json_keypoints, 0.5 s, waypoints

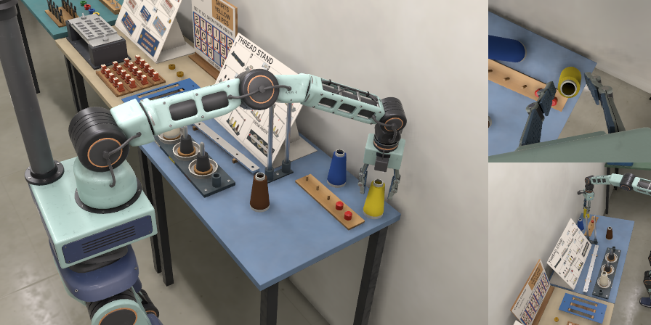R 738 -122 92, 12 12 -99, 69 -73 0, 64. Base. Camera -187 -1024 1151, 38 69 -62, 87 -49 0
{"arm": {"points": [722.9, -136.7, 210.1, 708.9, -91.8, 92.0, 766.5, -152.8, 91.8]}, "base": [0.0, 0.0, 0.000]}

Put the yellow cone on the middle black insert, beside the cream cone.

{"arm": {"points": [722.8, -136.7, 210.1, 717.9, -101.4, 91.9, 757.6, -143.4, 91.9]}, "base": [0.0, -0.1, 0.000]}
